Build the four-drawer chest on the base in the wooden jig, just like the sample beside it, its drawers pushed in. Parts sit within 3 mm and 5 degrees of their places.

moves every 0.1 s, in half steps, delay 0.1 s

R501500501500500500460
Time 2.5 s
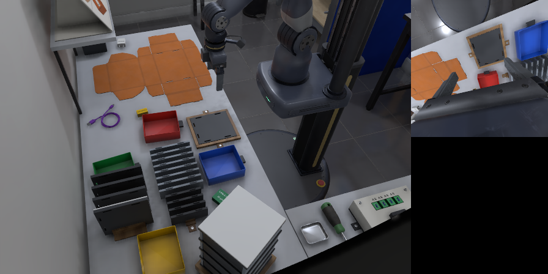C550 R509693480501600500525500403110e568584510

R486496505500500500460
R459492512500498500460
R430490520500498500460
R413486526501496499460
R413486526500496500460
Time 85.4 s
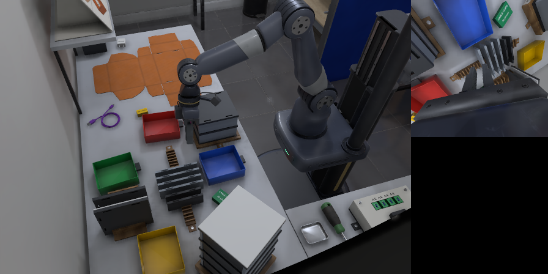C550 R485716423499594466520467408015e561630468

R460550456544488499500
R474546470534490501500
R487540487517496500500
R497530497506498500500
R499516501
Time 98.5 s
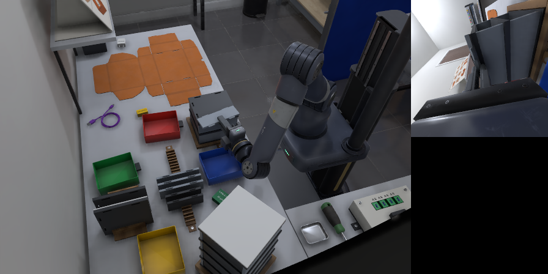C550 R512714452455498589499600502007e565642433

R500478503
R500462503499500499500
R500466503489500494500
R497478506478502491500
R497484508466504485500
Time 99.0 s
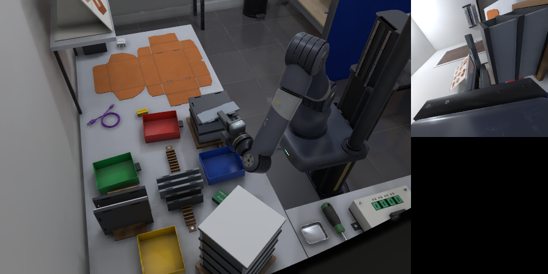C550 R512708452455505589502600496007e568638438

R497486511455506479500
R497486511449506479500
R496486510448506478500
R497488511448508478500
R497488511449508479500
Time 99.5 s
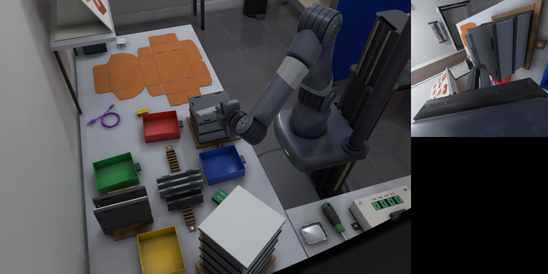C550 R511705454465549580519587454007e577627455

R498488510449506479500
R500488506449506479500
R501490504449506482500
R500492503449506482500
R501492501448504481500
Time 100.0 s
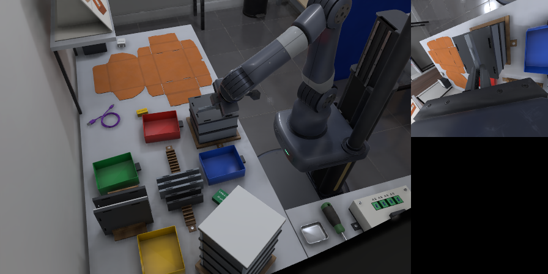C550 R511702456482586548528551419007e586621470

R503494497448504481500
R504496493449504482500
R504498490454504484500
R503508494469504488500
R503520497486502494500
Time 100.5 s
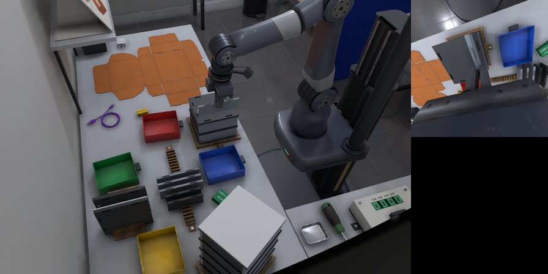C550 R511701454499600505530505405007e589620476

R501522499494500497500
R500516500496500499500
R501508501
R501502501
hold
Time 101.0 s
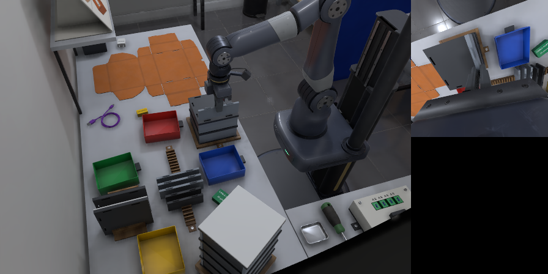C550 R512706454501600500529500404007e588621476

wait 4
R500502500
hold
hold
hold
R500502500
R501504499
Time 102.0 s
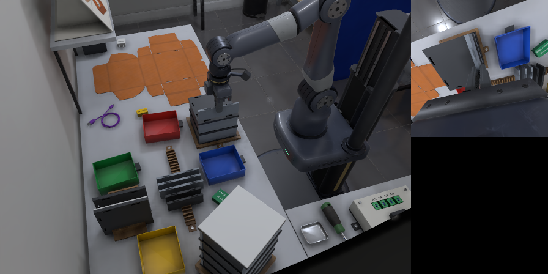C550 R511706453501600500529500404007e587621476

R503508500
R501508501
R499508501
R499508501
hold
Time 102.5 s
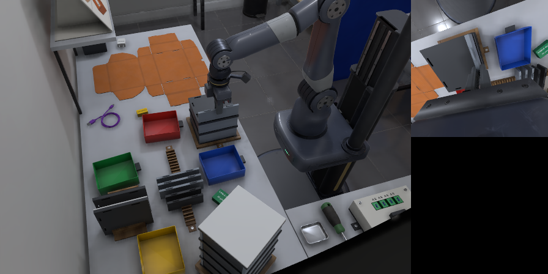C550 R511708453501600500529500404007e587621476

hold
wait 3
R501502501499500501510
R501502501499500501509
hold
hold
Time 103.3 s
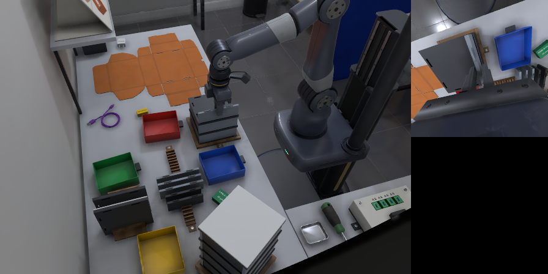C550 R512709453501600500529500404016e587621476

R500486500
R500466500
R500454500
R500456497501500499500
R493470479
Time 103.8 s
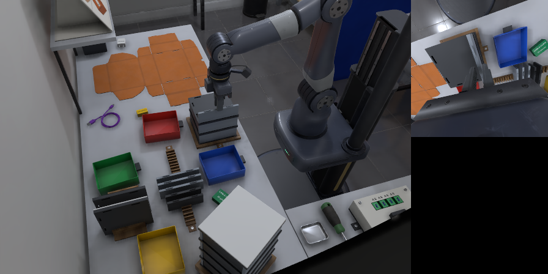C550 R511702453501600500529500404016e588620477

R482490453
R471508430
R467518415501500499500
R465522409
R465524409
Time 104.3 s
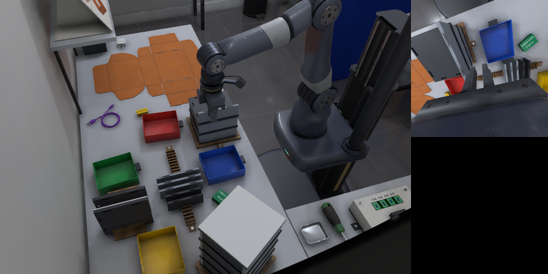C550 R505701436502600502529501404016e580623471

R465528409
R465530412
R463532410
R466534410
R466536413
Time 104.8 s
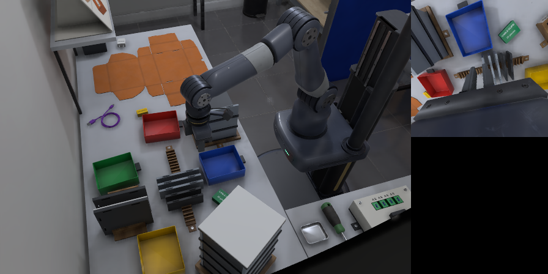C550 R495710412502600502529501404016e564631457

R466540413
R467544417497500503500
R470548423
R476546435
R482542450
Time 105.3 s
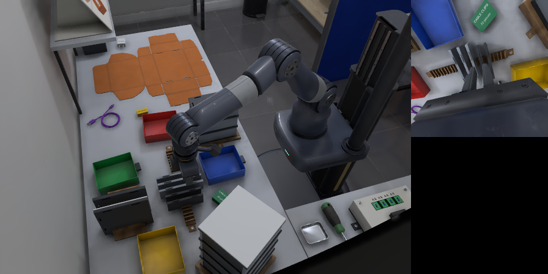C550 R486722389501600501529501404016e551646442

R489536469
R496530487
R500524497
R501514501
R501508501
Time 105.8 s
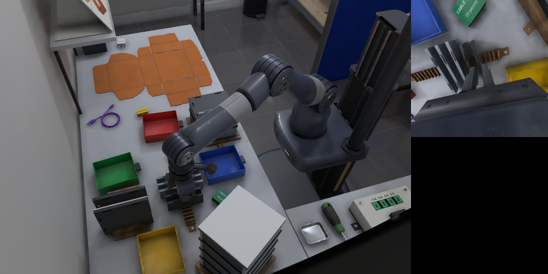C550 R484731383501600501529501404016e547654436

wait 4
R501496504
hold
R501496504
hold
hold
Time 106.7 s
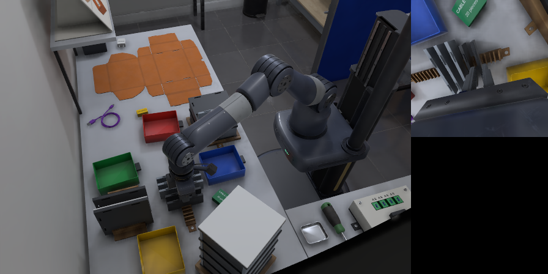C550 R484731383501600501529500404016e547654436

hold
R503514503499502501500
R503532503
R501536501
R501530501
R501518501
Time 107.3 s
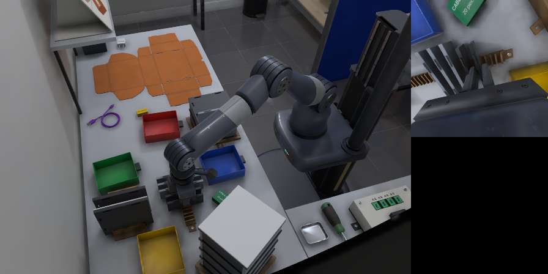C550 R484737383501600500528500404016e546655435

R501510501500500500484
hold
hold
hold
R500494503
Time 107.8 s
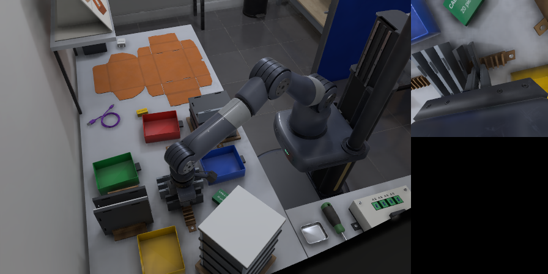C550 R484740383501600501528500404007e546656435

R501472504
R504446504497496500500
R514424506497482497500
R522418512497468494500
R522410529496456496500
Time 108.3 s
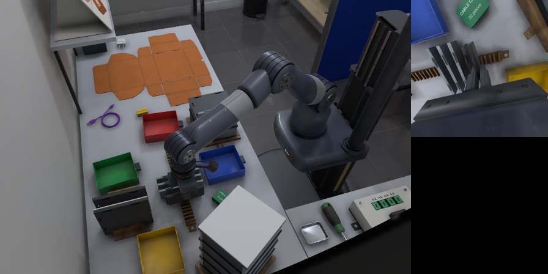C550 R486728384502600499537498407007e548652437

R519408551496450496500
R514416572496450496500
R509428584497452497500
R504436591497454497500
R503442598497454500500
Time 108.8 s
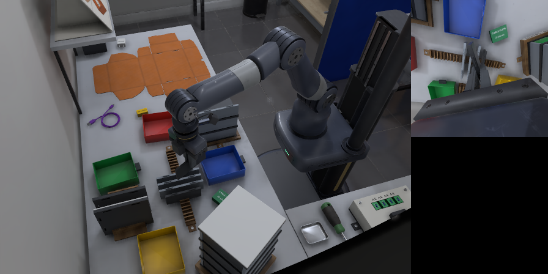C550 R490706400506600497573493432007e555640448

R501450602497454500500
R498456605499454501500
R496464605499456501500
R498470610497456503500
R498478610499456504500
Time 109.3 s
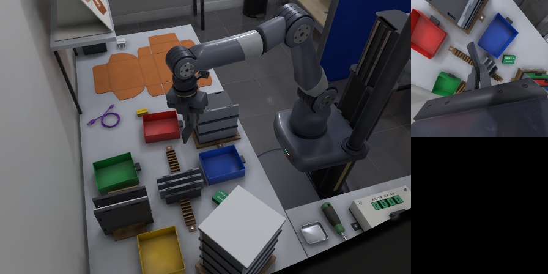C550 R489695427507600497595492469007e561631462

R500484612500454506500
R502496612501450504500
R505508609503450506500
R508522595503452509500
R512532572503458509500
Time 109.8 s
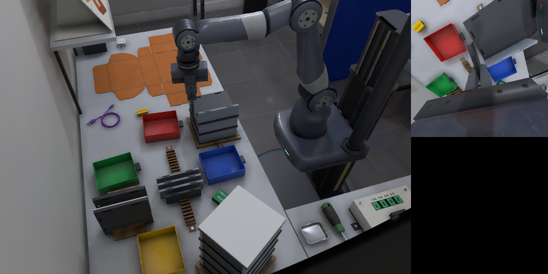C550 R489694456504600498599497512007e569626474

R509542544503472506500
R505548520503488503500
R503546506
R501538501
R500526500
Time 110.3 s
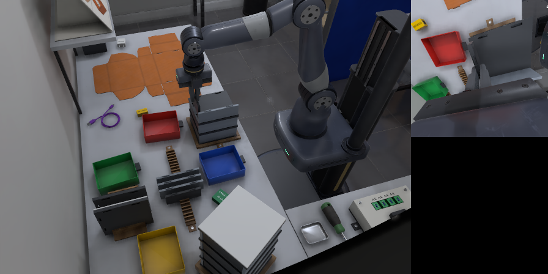C550 R491706464500600500596500529007e572625476

R500516500
R503508500
hold
hold
R500500500
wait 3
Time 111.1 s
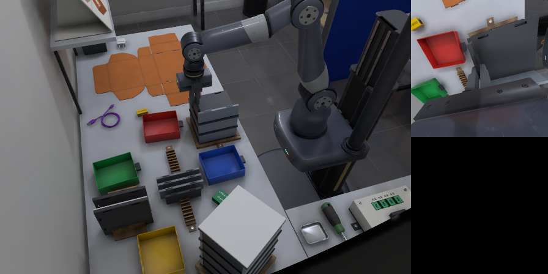C550 R491709464500600500596500529007e570625476

R501502499500498500500
R501504496
R501508496
R503512497
R501514499
R501518499
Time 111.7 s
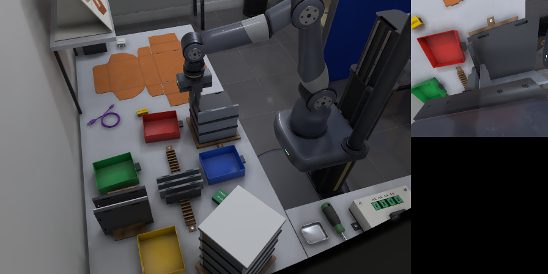C550 R491709464500600500596500529007e570625476

R501518499499500499500
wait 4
R501512499
R501506499
R501500499
R501494499
hold
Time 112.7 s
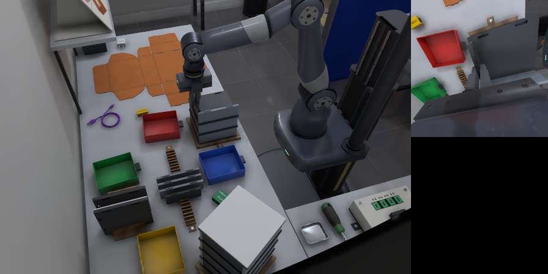C550 R491709464500600500596500529007e570625476

R501494501
hold
hold
R501500501
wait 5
R501500499
hold
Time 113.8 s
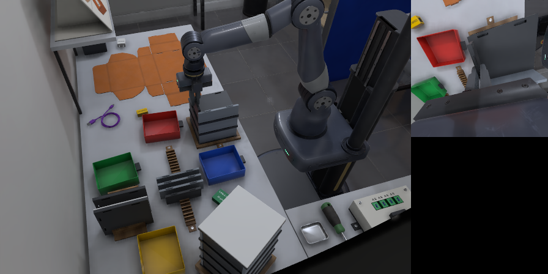C550 R491708464500600500596500529007e571625476

hold
hold
R500502500
hold
R501506501
R501508501
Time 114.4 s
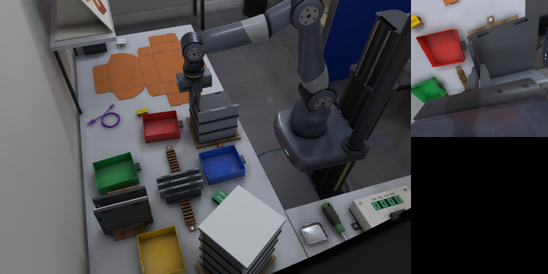C550 R491709463500600500596500529007e570625476

R501508501
R501506501
R501506501499500501500
hold
hold
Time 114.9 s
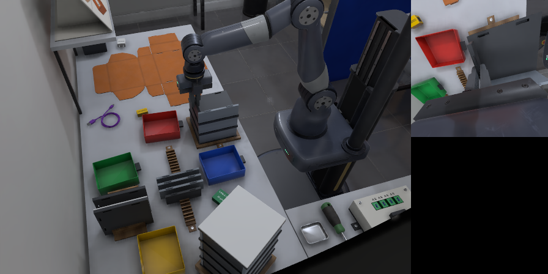C550 R491710463500600500596500529007e570625476

hold
hold
R501506501499500499510
R501506501499500499509
hold
R500498500
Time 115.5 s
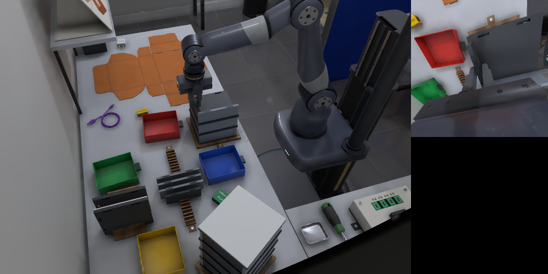C550 R491711463500600500596500529016e570625476

R500484500
R501460501
R501448499500504500500
R497454494500510500500
R490466479500522500500
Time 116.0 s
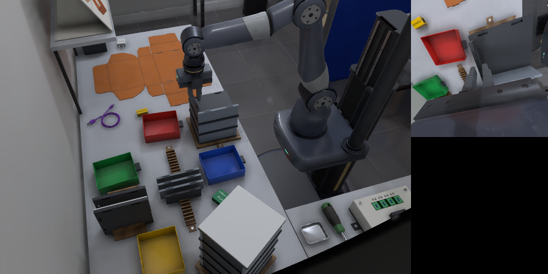C550 R491703463500600499596500527016e572625476

R485478459500538500500
R481492440500552500500
R478506429500558500500
R479520423499560501500
R479528418499562501500
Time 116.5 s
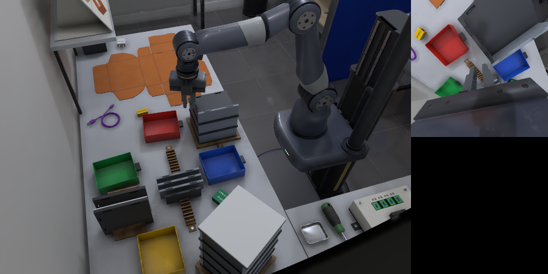C550 R486700449500600500599500486016e567627472

R480534416500560500500
R482540415499560499500
R482546415497560500500
R481550418499560501500
R483552419500560500500
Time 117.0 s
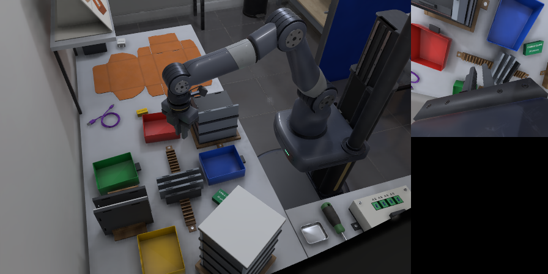C550 R480711426500600500576500435016e557634461

R487556423499562499500
R490554435499558499500
R494550450499550499500
R496544467499536501500
R499538487499518501500
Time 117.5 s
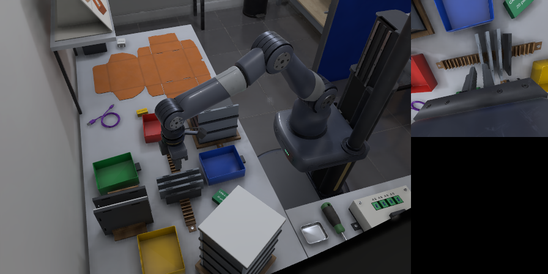C550 R477726408501600501534500406016e547645450

R501526499
R503514503500502500500
R501506501
hold
hold
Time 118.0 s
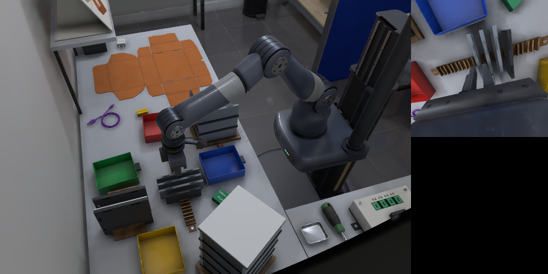C550 R477731407501600501529501404016e546647448

hold
hold
R503498503
hold
R503496503
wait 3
R500516503
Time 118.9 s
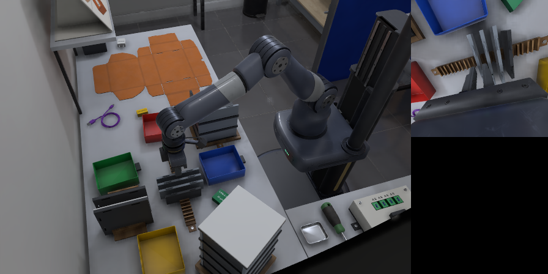C550 R477731407501600501529500404016e546647448

R500532503
R501536501
R501530501497500500500
R501518501
R501510504
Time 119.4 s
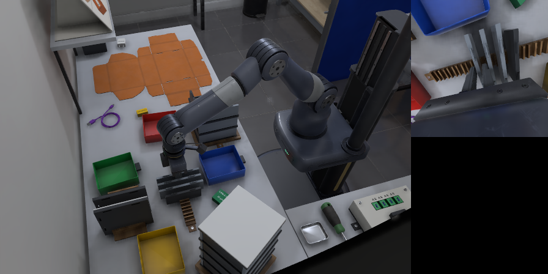C550 R477739407501600500529499404016e544649447

R503504503
hold
hold
R501498501500500500484
hold
hold
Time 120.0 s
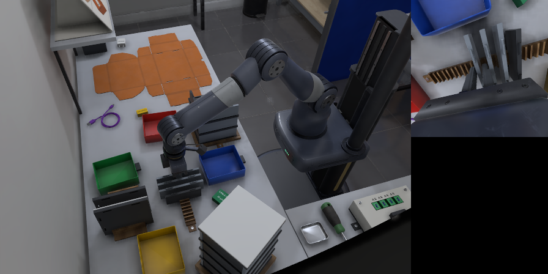C550 R477740407501600500529499404013e544649447

hold
R501484501
R503460503
R508438511
R517428526499500499500
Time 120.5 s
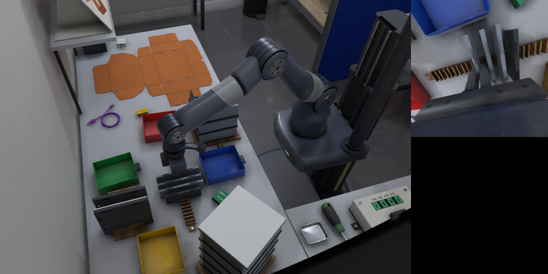C550 R477736407501600500529499404007e545648448

R523422541
R529416553499502496500
R533414560
R533418566499500496500
R533422571
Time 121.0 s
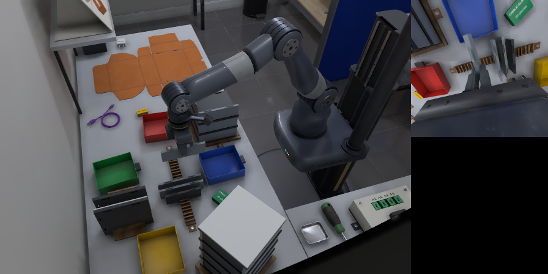C550 R483715418503600498528498404007e555637457

R531426578499500499500
R533434583499500499500
R531440587
R531448592
R531458598
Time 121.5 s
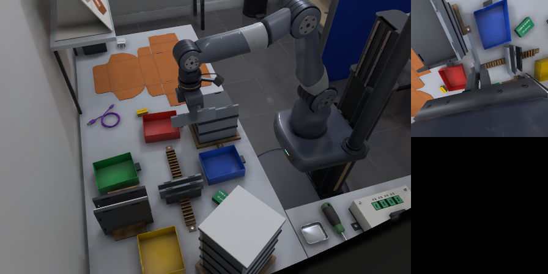C550 R492697439505600497528496404007e568627469

R528470601
R527480605503500500500
R524496605504500501500
R522512606503500503500
R518526596501498504500
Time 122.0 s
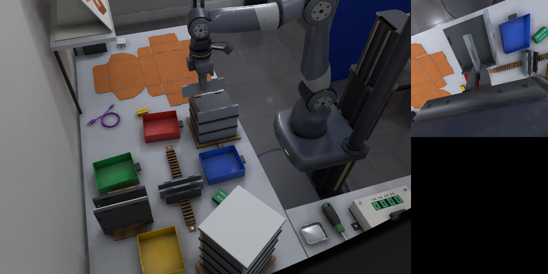C550 R499690466504600498528497404007e580622478

R514538581504498504500
R509544555
R504550530503500503500
R500550511
R500544503
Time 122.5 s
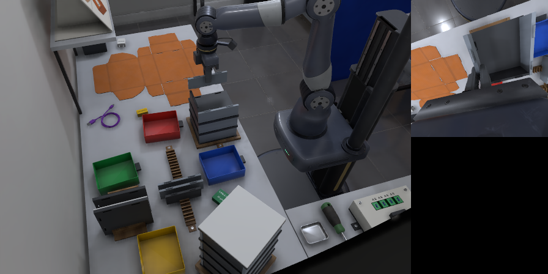C550 R502700484501600499529499404007e583621482

R500532500
R501522499
R501512499
R500504500
hold
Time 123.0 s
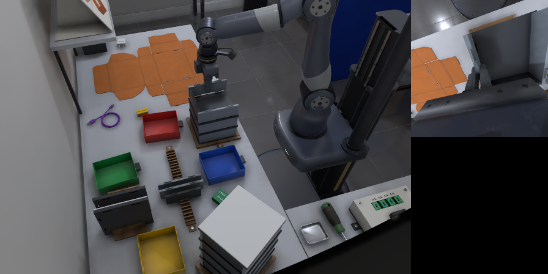C550 R502709484501600500529500404007e581622482

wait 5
R500500500
hold
hold
hold
R501502496
R503504494
R504506496
R501508499
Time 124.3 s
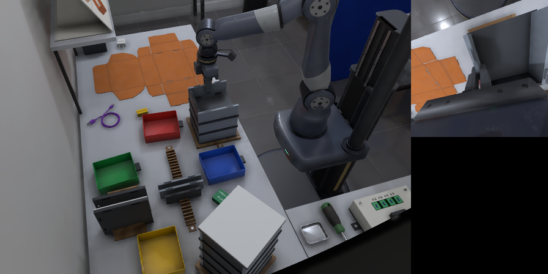C550 R502710483501600500529500404007e581622482

R500508500
R500508500
hold
R501504501500500500500
hold
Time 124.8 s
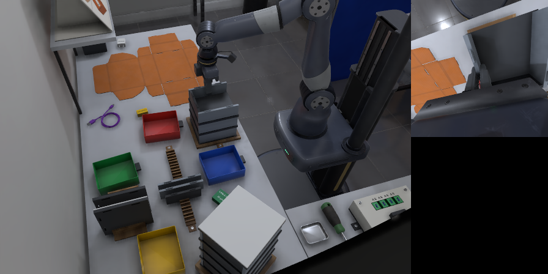C550 R502711483501600500529500404007e580622481

hold
hold
R501504501500500500510
R501504501500500500509
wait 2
R500486500
R500462500
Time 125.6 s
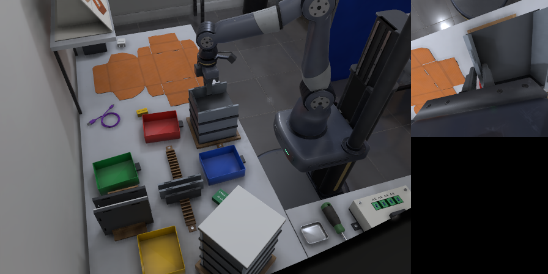C550 R502712483501600500529500404016e580622482

R500450497499500501510
R497452494499500504500
R489460474498500510500
R478468446497500514500
R470478423496500515500
